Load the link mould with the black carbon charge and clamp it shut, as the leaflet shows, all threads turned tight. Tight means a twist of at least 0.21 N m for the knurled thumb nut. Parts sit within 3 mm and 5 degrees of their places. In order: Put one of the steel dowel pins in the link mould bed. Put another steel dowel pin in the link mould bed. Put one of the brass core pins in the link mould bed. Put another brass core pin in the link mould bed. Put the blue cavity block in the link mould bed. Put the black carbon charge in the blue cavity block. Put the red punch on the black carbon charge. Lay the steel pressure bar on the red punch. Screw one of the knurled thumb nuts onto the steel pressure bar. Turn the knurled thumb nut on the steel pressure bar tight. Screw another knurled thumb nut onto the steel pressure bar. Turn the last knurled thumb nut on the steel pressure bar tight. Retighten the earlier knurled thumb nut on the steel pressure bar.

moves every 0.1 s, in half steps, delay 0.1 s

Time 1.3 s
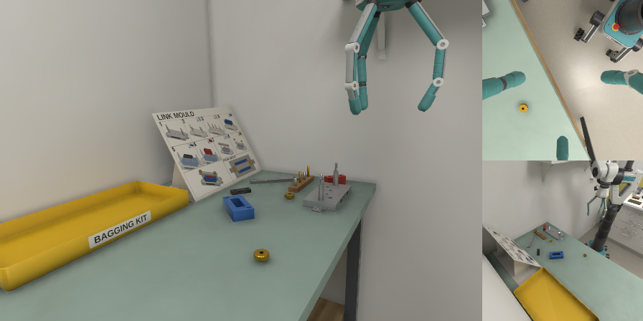C513 R556503366500600500504500400098t500445700i549528700m451528700e614383415

Rt500512500i490494500m510494500
Rt500512500i490494500m510494500
Rt500512500i490494500m511494500
Rt500512500i489494500m511494500
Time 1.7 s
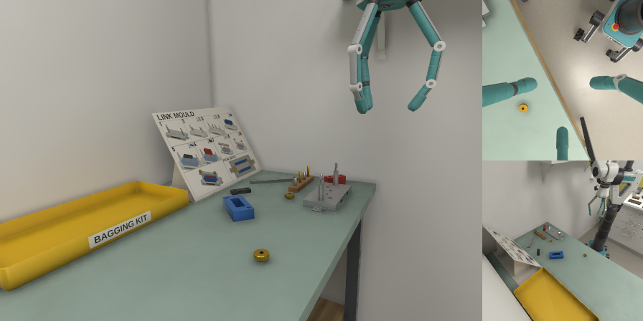C513 R556503366500600500504500400069t500460700i536521700m464521700e614383415

Rt500511500i489494500m511494500 B500499504
Rt500506500i495497500m505497500 B500497514
Rt500503500i495497500m505497500 B500494527
Rt500506498i493496498m507496498 B501492539
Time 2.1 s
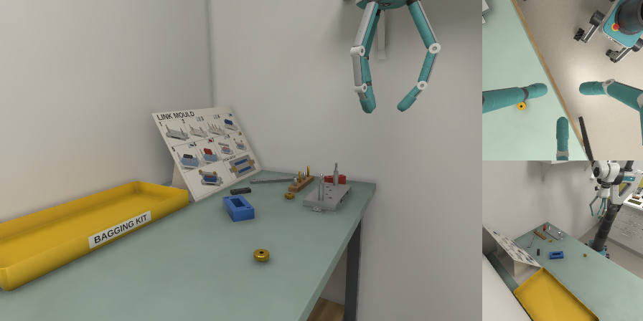C513 R554503364500600500507500400045t500472700i526515700m475514700e612383415

Rt500501500i499499500m501499500 B501490550
Ri499500500m500501500 B502488560
Ri502501501m498501501 B502486568
Rt500499500 B502485573
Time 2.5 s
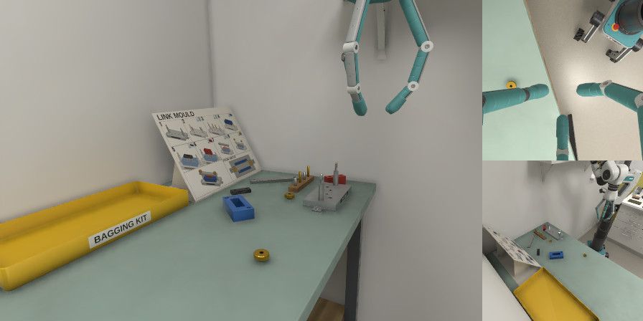C513 R546503353500600500522500402039t500474700i523513699m477513699e596383413

B502484577
B502484578
B502484577
B502485574
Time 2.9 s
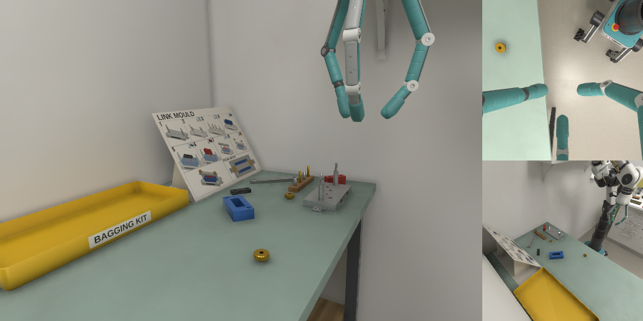C513 R535503333500600500546500411040t500473700i523513700m477513700e567383402

B502486569
B502487561
B501489552
B501492541
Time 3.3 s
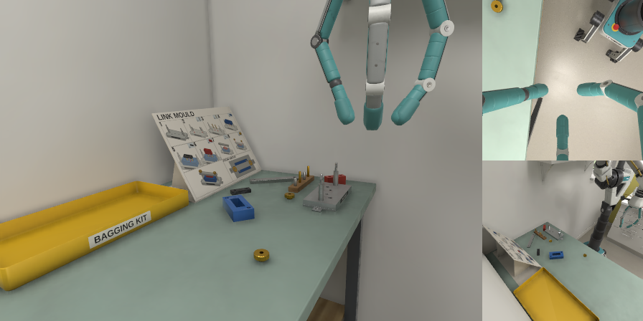C513 R531503318500600500560500420040t500473700i523513700m477513700e553383392

B501494529
B501497516
hold
hold
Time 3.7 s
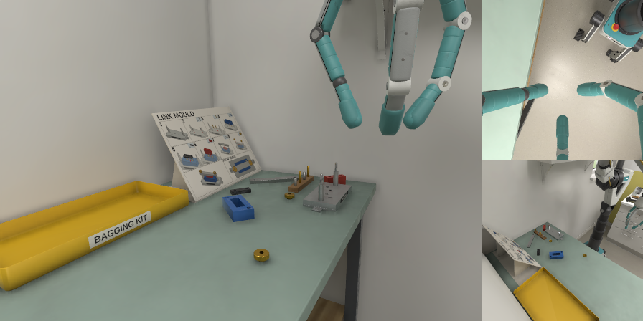C513 R531503311500600500566500425040t500473700i523513700m477513700e545383385

hold
hold
hold
hold
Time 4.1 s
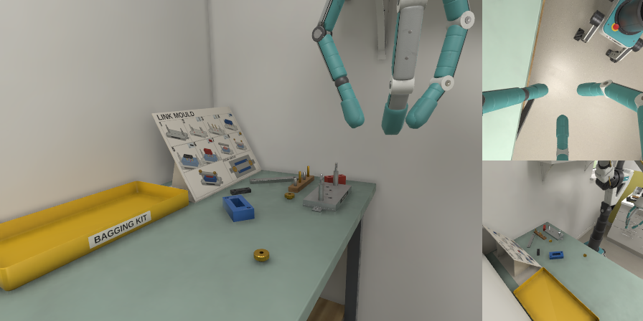C513 R531503311500600500566500425040t500473700i523513700m477513700e545383385

Re506494499
Re516482489
Re525474481
R489494494496498501500
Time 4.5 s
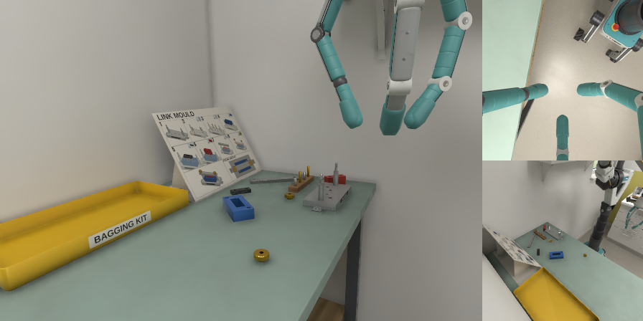C513 R531503311500600500566500425040t500473700i523513700m477513700e546381384

R463488488489492504500e477536545
R424480483477486506500e443588593
R385474482468482512500e437616615
R358472489464480515500
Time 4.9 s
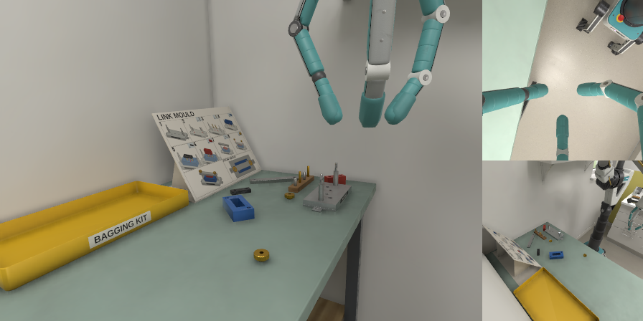C513 R523501308499600492570495429040t500473700i523513700m477513700e544385389

R349474498465480518500
R349474506465480522500
R350476510464480527500
R349476519465480531500
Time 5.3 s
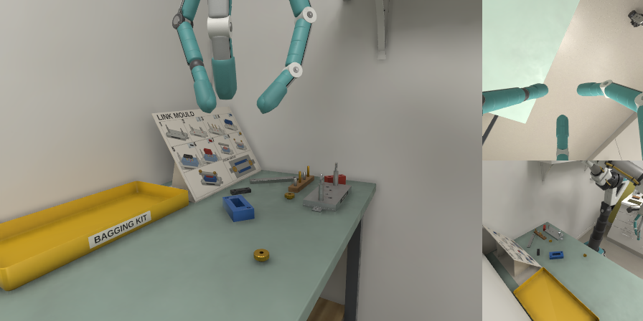C513 R495496306491595469579488440040t500473700i523513700m477513700e537404406

R350482527467482534500
R352486536470486536500
R355490542470488538500
R356492546471490542500
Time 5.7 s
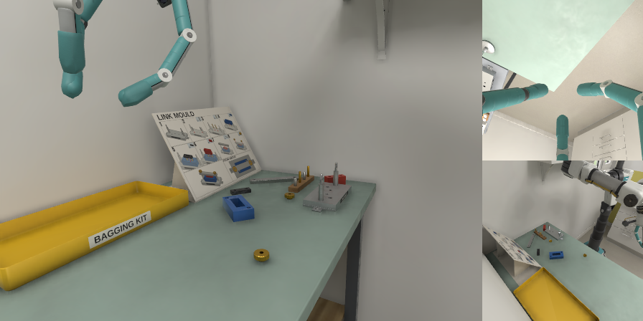C513 R464493310477582447588494452040t500473700i523513700m477513700e534429420

R356496550472494546500
R357498552472498548500
R359500553470502550500e501632516
R362500557471508552500e505622507
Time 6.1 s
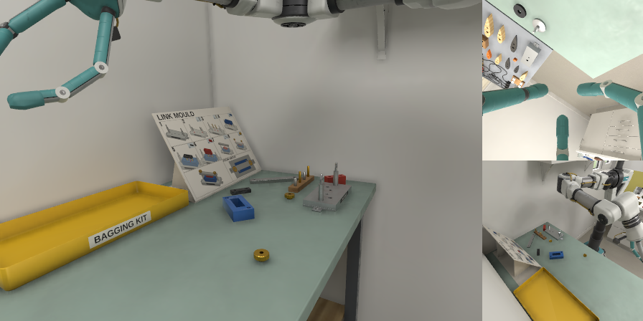C513 R440491317462565435589507455040t500473700i523513700m477513700e534446425

R365504563471514554500e505638495
R371500562471520554500
R378494556469526554500
R389486552466532551500
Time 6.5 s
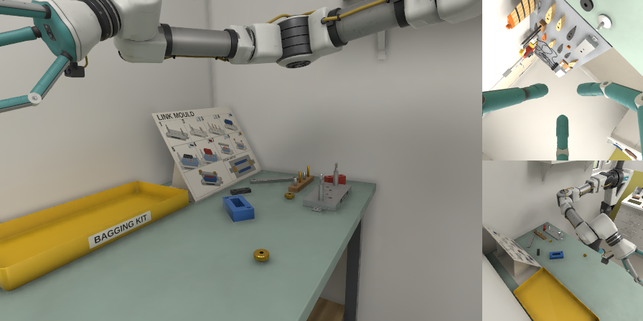C513 R414490328440537429580525446040t500473700i523513700m477513700e535468425

R400478552466536547500
R414468556463542541500
R425466560462546535500
R439466568461548529500
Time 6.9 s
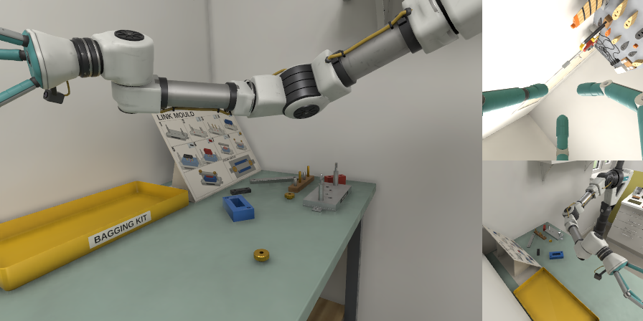C513 R395484338421505439559530425040t500473700i523513700m477513700e536496413

R449470576459550523500
R460476584456552518500
R471484590455552512500
R485490598455552508500
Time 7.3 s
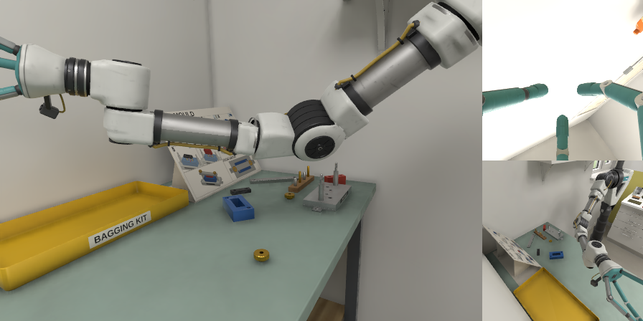C513 R384479353408482467531515406040t500473700i523513700m477513700e537515392

R495496607454552504500
R505506609453552500500
R515518609453550496500
R525536605452548492500
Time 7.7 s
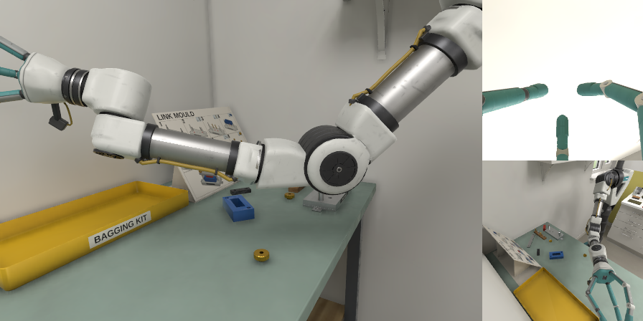C513 R382479373403476501501489401040t500473700i523513700m477513700e538524367

R534552602452548490500
R544558600451548488500
R554554598451546488500e467408339
R567552602451546488500e474428399
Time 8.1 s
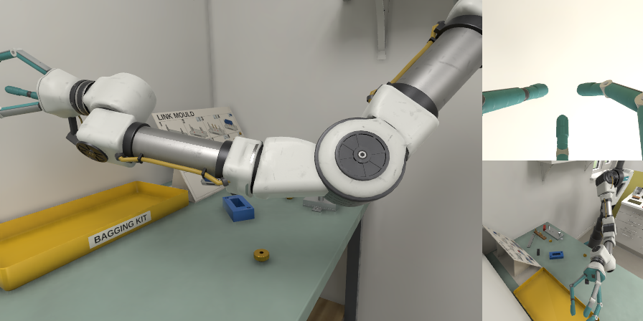C513 R386490392407487533474462411040t500473700i523513700m477513700e536520337

R578550610451546488500e482450444
R589548610452548490500e488466468
R598544608454548492500
R606544605456548492500
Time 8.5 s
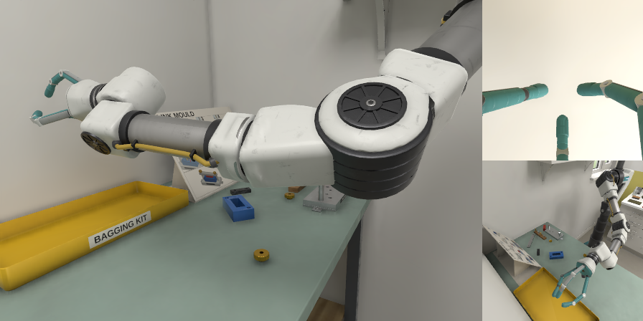C513 R399501412419507558449443436040t500473700i523513700m477513700e533509322

R612540602456548492500
R616538595456548492500e476458492
R621540586456546494500e472452493
R626540579458544493500e471450497
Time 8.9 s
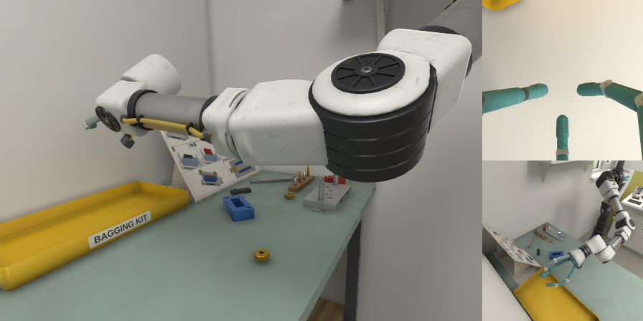C513 R422512432441530575431432474040t500473700i523513700m477513700e530501317

R629536575458544493500e470450503
R635532572459544495500e467448510
R638528567459544497500e464444516
R643526560459544497500e463442521
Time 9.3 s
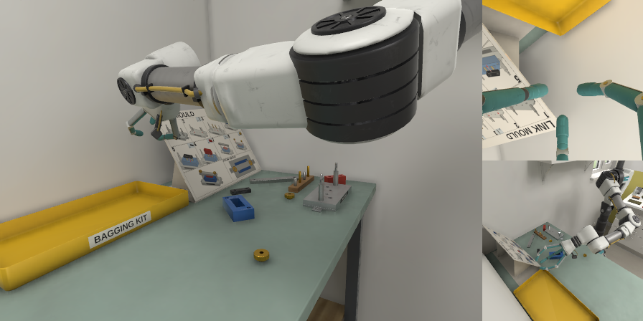C513 R443519444459548578427432505040t500473700i523513700m477513700e527494316

R645524551459542497500e462440527
R648520547459542499500e461438533
R652514546460542503500e459432544
R654510542460544505500
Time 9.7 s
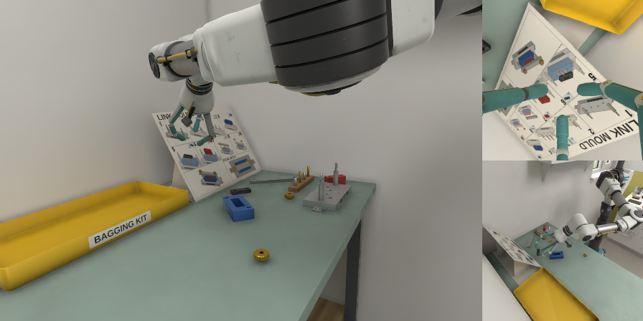C513 R469525453479567571432438539040t500473700i523513700m477513700e521483318

R654514534459544507500
R657512527459542507500
R661508524459542511500
R662502522462542513500e466424593
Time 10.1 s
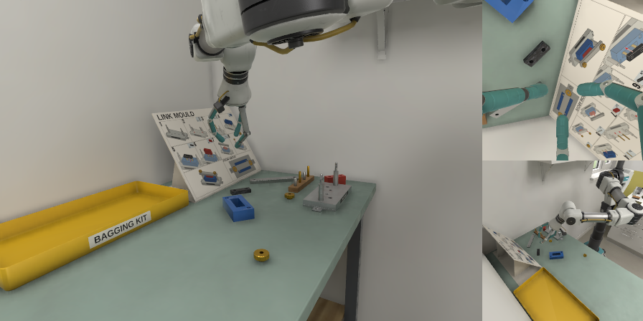C513 R496529459492582556449448569040t500473700i523513700m477513700e514470327

R663502516462542517500
R663504512465542518500
R666502507469542520500
R651502504473540519500
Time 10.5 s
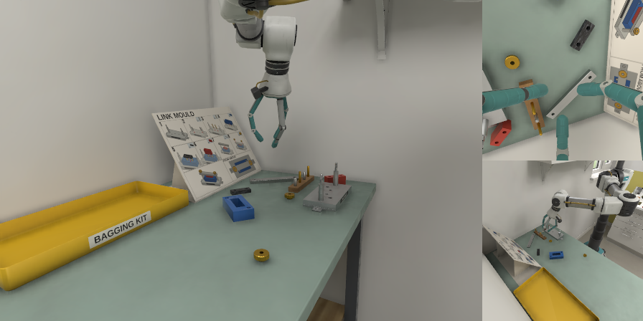C513 R528530461495593536477463590040t500473700i523513700m477513700e508454348

R623502496478532516500
R582502494486522511500
R543500492
hold
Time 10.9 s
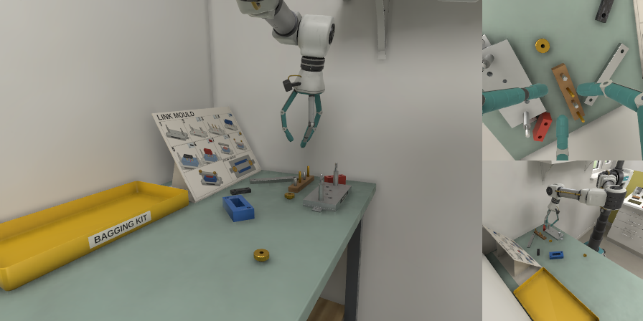C513 R544531460492596528493472596040t500473700i523513700m477513700e508449361

hold
hold
hold
R501516508499506504500t500505500i495497500m505497500
R501536516499514508500
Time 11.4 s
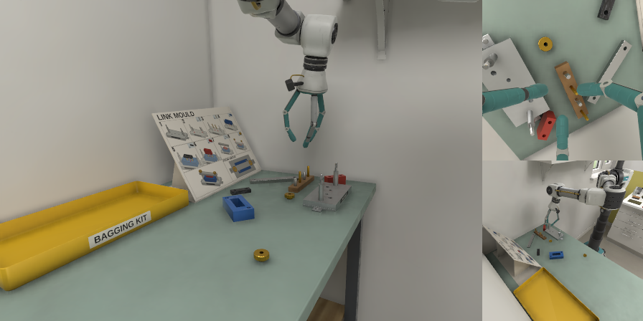C513 R545531459492596528494472596040t500473700i523513700m477513700e508449362

R501562528497528515500t500505500
R500578536497538519500t500510497i487493496m513493496
R501586538496546523500t500501500i499500500m501500500
R501586538496546523500
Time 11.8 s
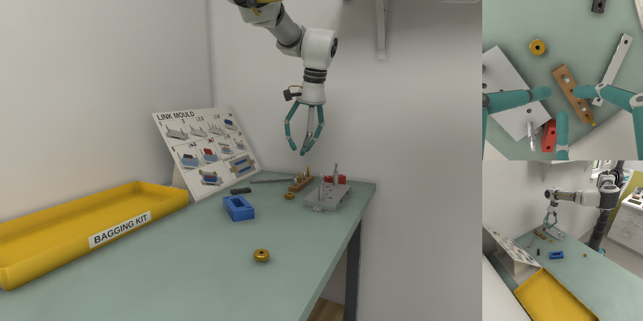C513 R544542465489595528513474596018t500483698i513507698m488507698e508450371

R500572533497536519500m494504502
R500554524498524513500
R502530514499512506500
Rm499500500
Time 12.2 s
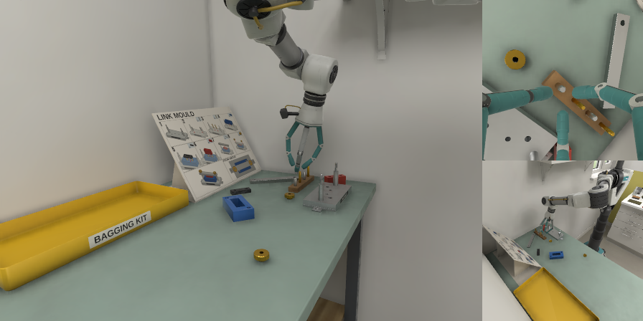C513 R543554470485595528534478591027t500480699i517510700m483510700e510451379

hold
hold
hold
hold
R495514509480500491500
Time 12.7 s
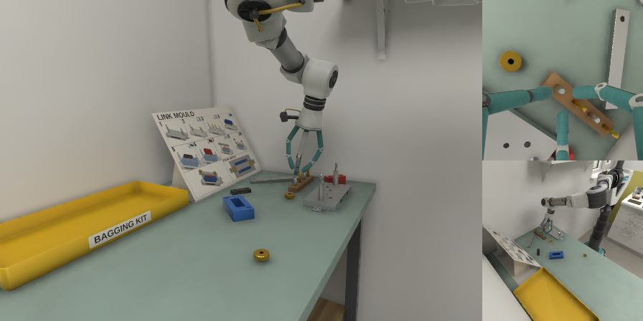C513 R543556470485595528536479591028t500480699i517510700m482510700e510451381

R489530520462500480500
R486546527453500476500
R490548524459500477500
R496534513475500486500
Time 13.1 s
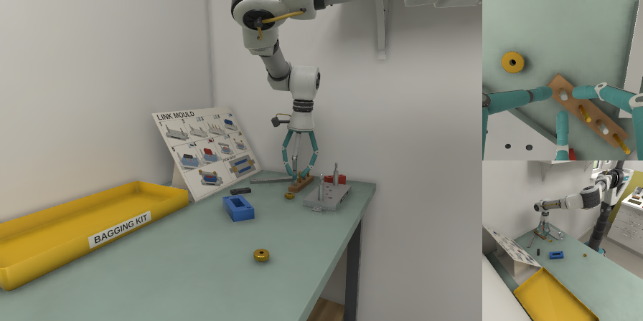C513 R542562472495600508535494594028t500480699i517510700m482510700e512453389

hold
R504500499498500498500
hold
hold
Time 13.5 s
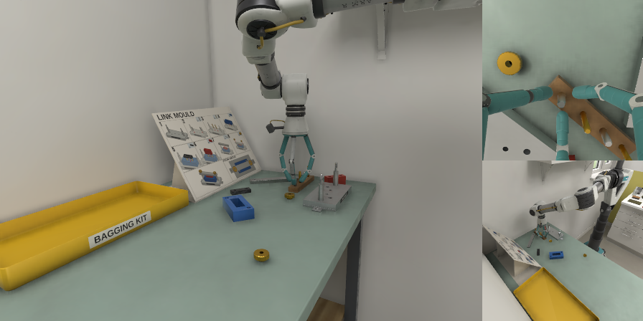C513 R542565473500600500535500594028t500480699i517510700m482510700e514456395

Rt500503500i497498500m503499500
R502498498500502500500t500508500i496497500m507496500
Rt500505500i496497500m504497500
Rt500505500i495497500m504497500
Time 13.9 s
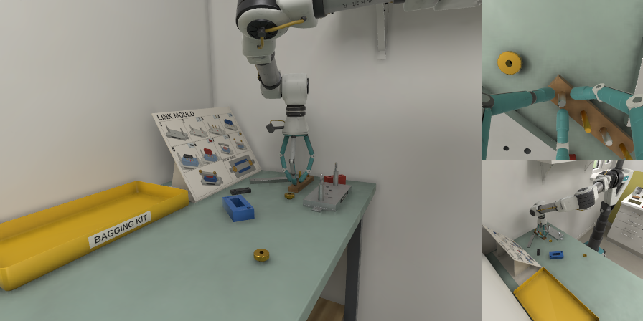C513 R542565473500600500535500594019t500485699i514508700m486508700e514456395

Rt500504500i495498500m504498500
Rt500503499i496498499m504498499
Rt500507498i492495497m510495497
Rt500501499i498499499m502499499
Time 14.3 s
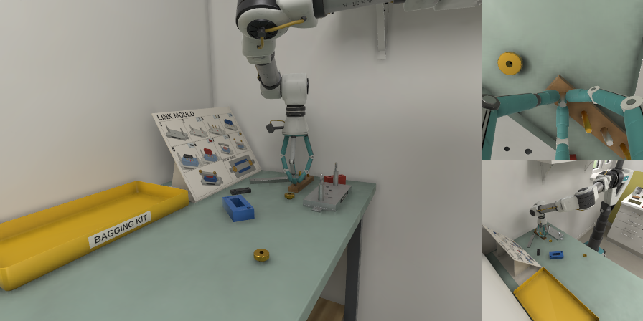C513 R542565473500600500536500593009t500489699i509506699m491505699e514456394

Rt500505499i494496498m506497498
R504494499t500507498i490495497m509495497
R504482499
R504464497
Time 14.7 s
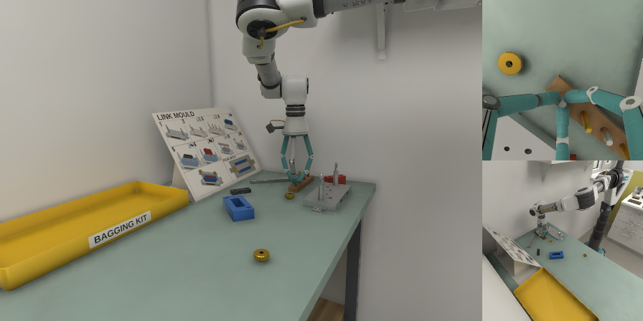C513 R542565473500600500536500593006t500491699i508505699m492505699e514456395

R508438488i491495496m509495496
R516418477
R528410454
R539414434
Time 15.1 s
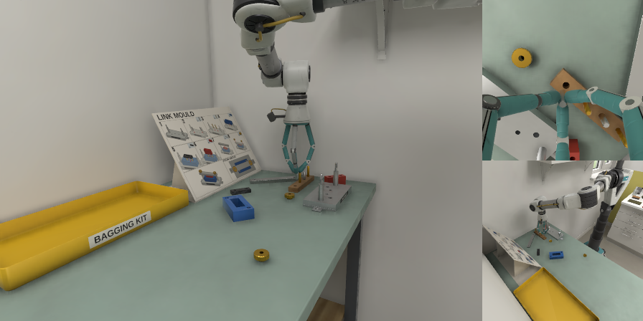C513 R543555471500600501535500594005t500491699i508505699m492505699e513454391

R548426414498498500500
R552438405
R557456398
R557476398
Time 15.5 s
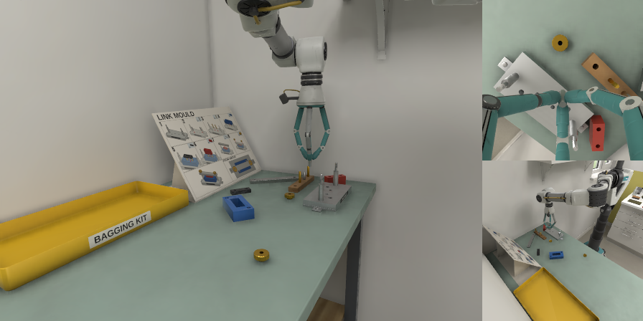C513 R551542456500600501535500594005t500491699i508505699m492505699e510449380

R551518410
R540558430
R525584459
R513586481
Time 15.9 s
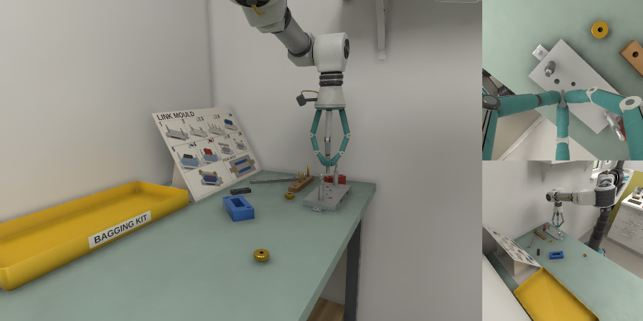C513 R560549441500600500535500594005t500491699i508505699m492505699e509449373

R505572495500498500500
R504552499
R504528499
hold
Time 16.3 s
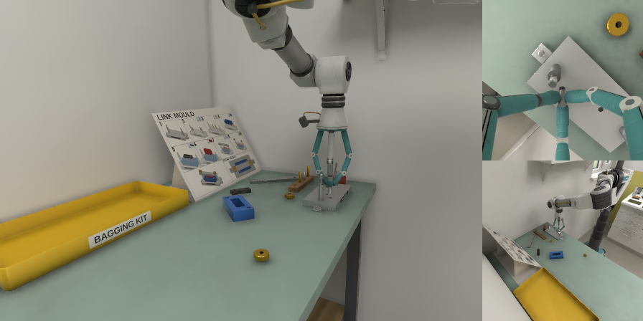C513 R560559440500600500534500594005t500491699i508505699m492505699e509451375

hold
hold
R502500500
R502504500
R502508500
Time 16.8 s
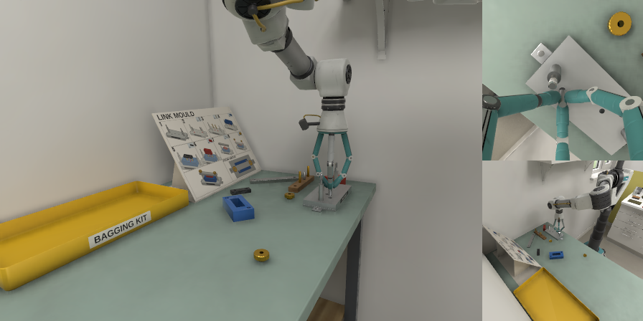C513 R560560440500600500534500594005t500491699i508505699m492505699e509452376

R504508499
R504508499
R504506499
R502506500
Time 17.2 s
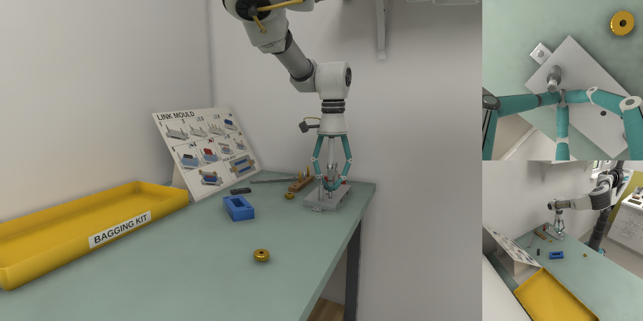C513 R560562440500600500534500594005t500491699i508505699m492505699e509452376

R502506500
hold
hold
R502504500
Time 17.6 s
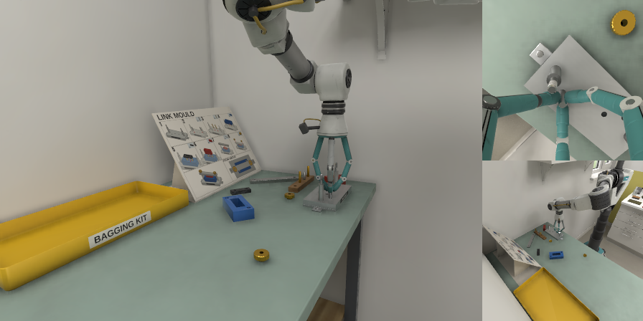C513 R560562440500600500534500594005t500491699i508505698m492505698e509452376

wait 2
R502500500t500505499i493496498m506496498
R502498500t500502499i498499499m502499499
Rt500499500i501500500m499500500
R502498500t500499500i501501500m499501500
Rt500498500i502501500m499501500
R502494500t500498500i502501500m498501500
R502476500t500498500
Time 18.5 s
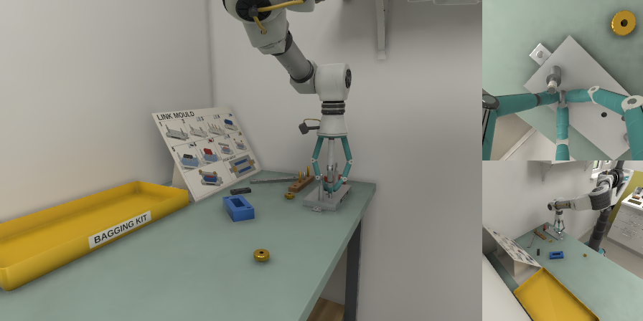C513 R560563440500600500534500594010t500489699i510506699m490506699e509452377

R502460500
R504462497t500498500i501501500m499501500
Ri502501500
Rt500498501m499501501
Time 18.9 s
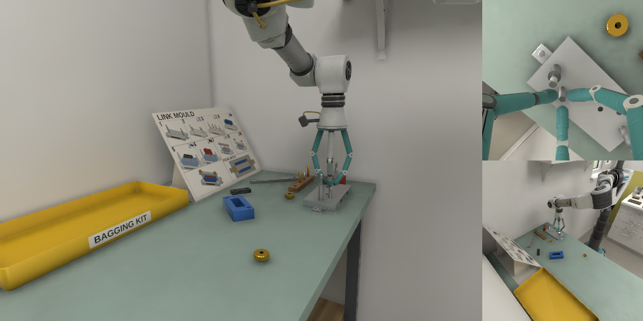C513 R560557440500600500534500594014t500486699i511507699m488507699e509451375

Ri501501501m499501501
hold
Rt500503500i499499501m502499500
R504498501t500506500i496497500m505497500
Ri495497500
Rt500506500i495497500m505497500
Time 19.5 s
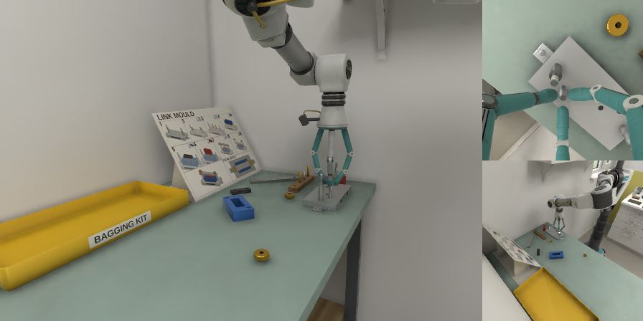C513 R560557440500600500534500594013t500488700i512507700m489506700e509451375

R502500502t500506500i495497500m505497500
R502500500500500498500t500506500i495497500m505497500
Rt500501499i498499499m501499499
R504502499t500506498i493496497m507496497
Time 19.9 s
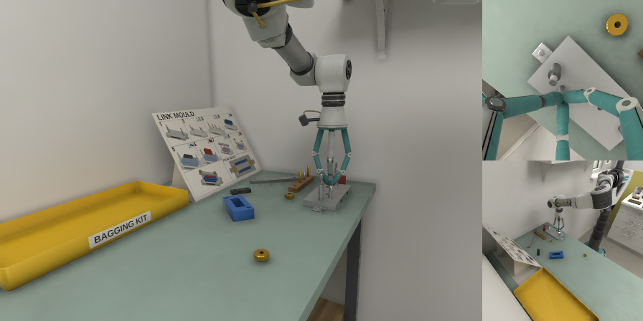C513 R560557440500600500534500594000t500494700i506503700m494504700e509451375

R504506499i492496497m507495497
R504510499
R502510500t500506498
Rt500513495i484490493m516490493
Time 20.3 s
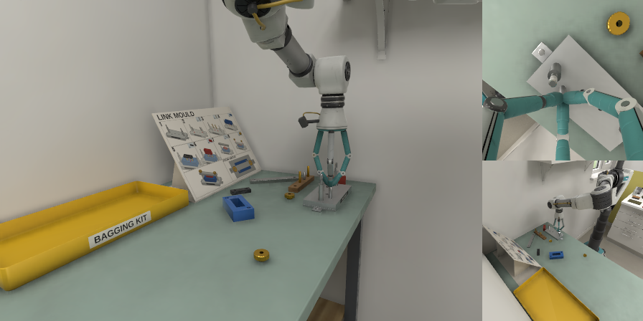C513 R560558440501600500534500594000t500495700i505503700m495503700e509451375

Rt500530485i464478478m536478478
R502504500t500544474i447469459m553469459
Ri448469460m552469460
Rt500537480i453472467m547472467
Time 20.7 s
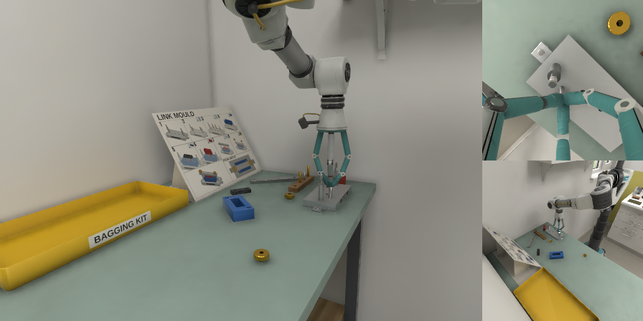C513 R560559440501600500534500594000t500498698i504503699m496503699e509452375

R502504498t500530484i459474472m541474472
R499508496t500525488i464477478m535477478
R499512496t500521491i470481483m530480483
R499518496t500516494i476485488m523484488
R499524496t500511497i483488492m517488492
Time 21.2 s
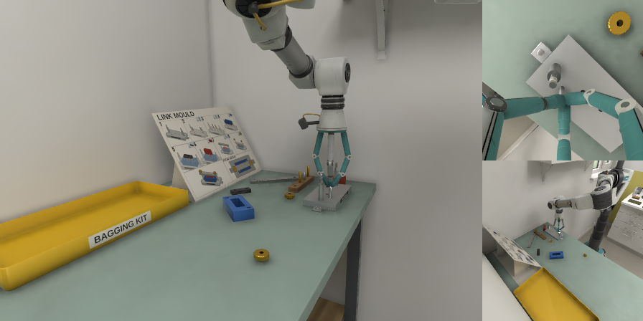C513 R560560440501600500534499594000t500499697i504504700m496505699e509452375

R500522498
Ri483488492m517488492
Rt500505499i490492495m510492495
Rm509492496
